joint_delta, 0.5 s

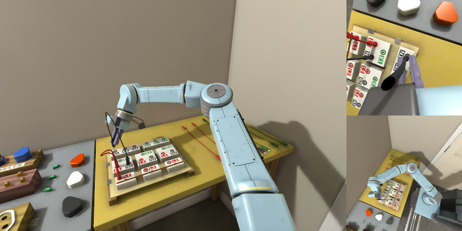R joints 25 62 81 80 -54 90 -100, 573 210 91, -29 49 -82, 87 50 0, 10. Torso joints 349. Camera 0 198 426, 84 -35 -41, -39 -92 -4

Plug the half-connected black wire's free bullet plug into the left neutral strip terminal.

R502519488521499465510490
